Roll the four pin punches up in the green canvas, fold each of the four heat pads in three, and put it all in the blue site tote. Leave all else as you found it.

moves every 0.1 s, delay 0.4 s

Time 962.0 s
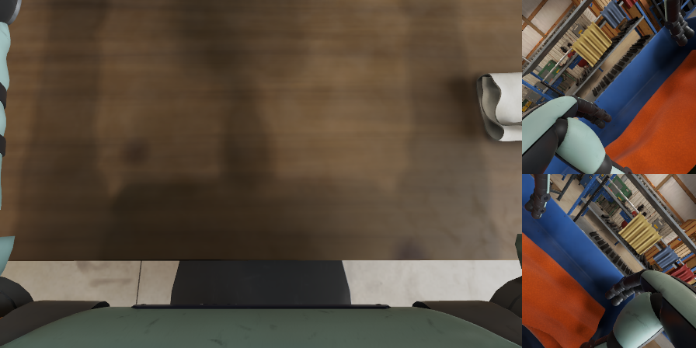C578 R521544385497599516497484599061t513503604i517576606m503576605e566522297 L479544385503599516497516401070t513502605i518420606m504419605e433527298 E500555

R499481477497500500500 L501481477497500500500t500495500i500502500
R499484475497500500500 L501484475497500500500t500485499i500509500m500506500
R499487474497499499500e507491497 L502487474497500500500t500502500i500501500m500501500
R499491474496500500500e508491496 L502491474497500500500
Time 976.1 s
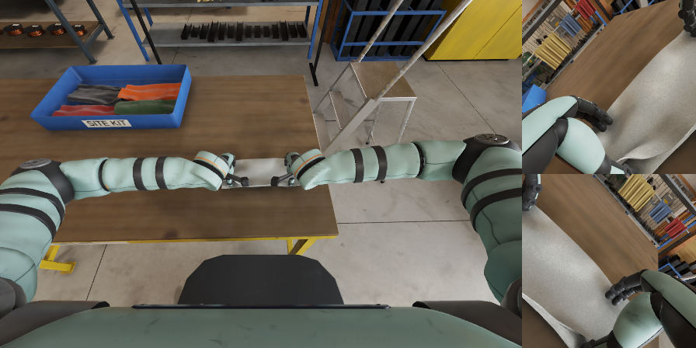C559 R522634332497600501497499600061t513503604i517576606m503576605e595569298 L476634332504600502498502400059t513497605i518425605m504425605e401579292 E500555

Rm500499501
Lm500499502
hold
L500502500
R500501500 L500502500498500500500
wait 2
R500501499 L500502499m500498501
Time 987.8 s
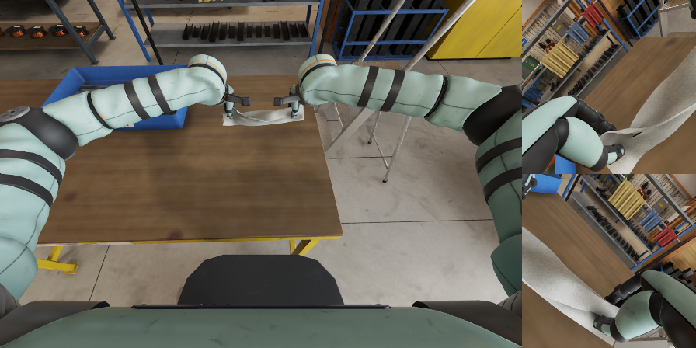C559 R522602365497600502497497600004t513533604i518547605m503551605e590551304 L477602365504600502498502400009t512469603i517455605m504439604e408560304 E500555

B502551501
B502555501
B502559501
B502563501
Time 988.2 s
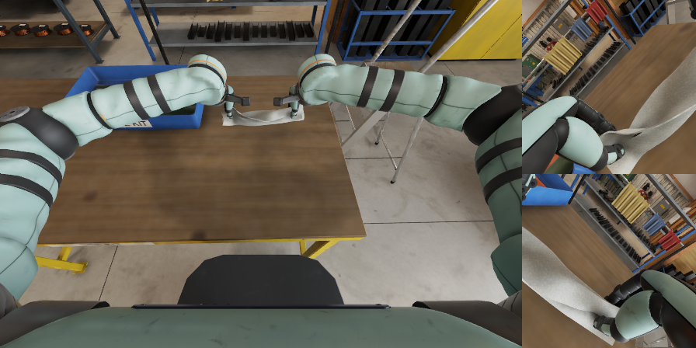C559 R523602365497600502497497600004t513533604i518547605m503551605e593551304 L477603365504600502498502400009t512469603i517455605m504439604e411560304 E500555

B502566501
B502568501
B502569501
B502570501
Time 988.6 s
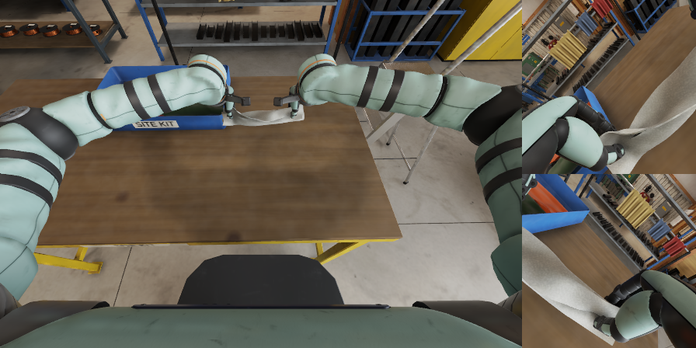C559 R523602365497600502497497600004t513533604i518547605m503551605e594551304 L477603365504600502498502400009t512469603i517455605m504439604e412560304 E500555

B503571501
B503571501
B502570501
B502569501
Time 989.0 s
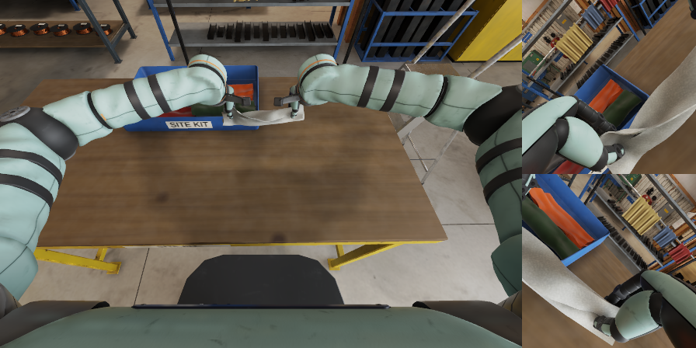C559 R523602365497600502497497600004t513533604i518547605m503551605e595551304 L477603365504600502498502400009t512469603i517455605m504439604e413560304 E500555

B502567501
B502564501
B502561501
B502557501
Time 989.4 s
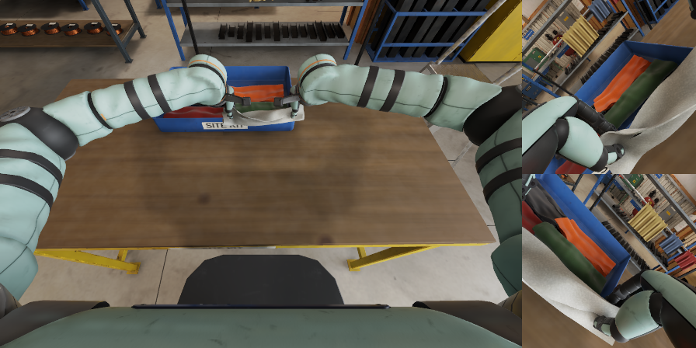C559 R523602364497600502497498600004t513533604i518547605m503551605e595551304 L477603365504600502498502400009t512469603i517455605m504439604e413560304 E500555

B502552501
B501548501
B501543501
B501537501
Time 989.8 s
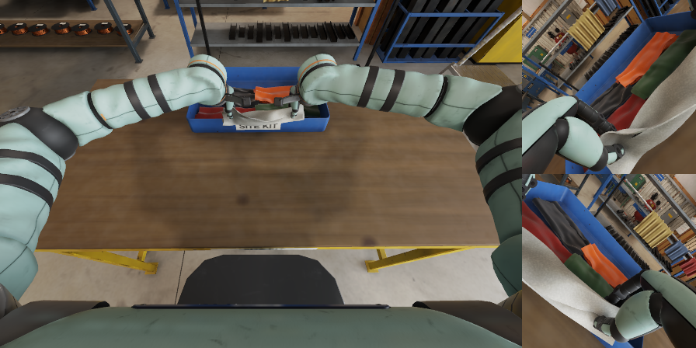C559 R523602365497600502497497600004t513533604i518547605m503551605e595551304 L478603365504600502498502400009t512469603i517455605m504439604e413560304 E500555

B501532501
B501526500
B501519500
B500512500
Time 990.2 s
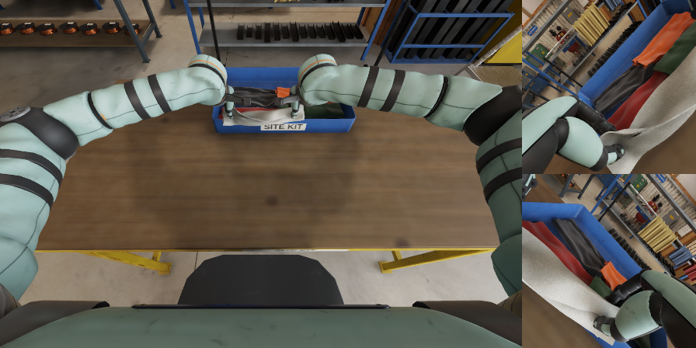C559 R523602365497600502497497600004t513533604i518547605m503551605e594551304 L478603365504600502497502400009t512469603i517455605m504439604e412560304 E500555

B500506500
hold
hold
hold
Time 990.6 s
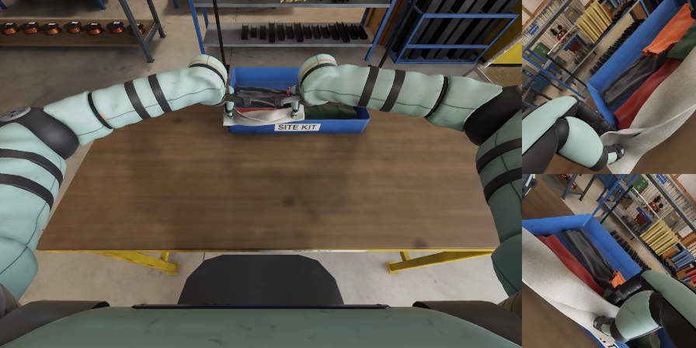C559 R524602365497600502497498600004t513533604i518547605m503551605e593551304 L478603365504600502497502400009t512469603i517455605m504439604e411560304 E500555

hold
hold
R501498503 L500498503
R503498508 L503498508
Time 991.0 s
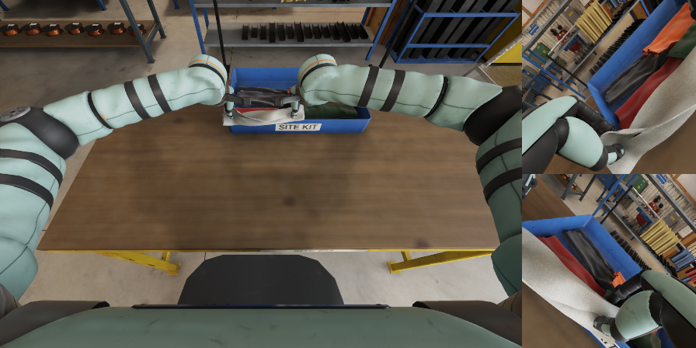C559 R523602365497600502497497600004t513533604i518547605m503551605e591551304 L477602365504600502497502400009t512469603i517455605m504439604e409560304 E500555

R505499513 L505499513
R506499517501500500500 L506499516501499500500
R505499518 L505499517
R504500517501499500500 L505499516
